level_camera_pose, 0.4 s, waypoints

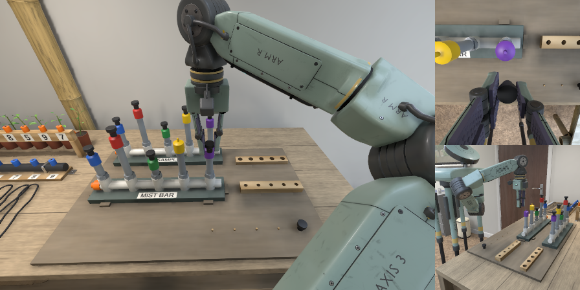R -20 250 358, 0 100 0, 100 0 3, 22. Base. Head 0 35. Camera 484, 0 58 82, 100 0 0
R495563339500600500600500503022 B500500500 E500500

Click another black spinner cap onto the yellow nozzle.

R476555349500600500600500502012 E501500
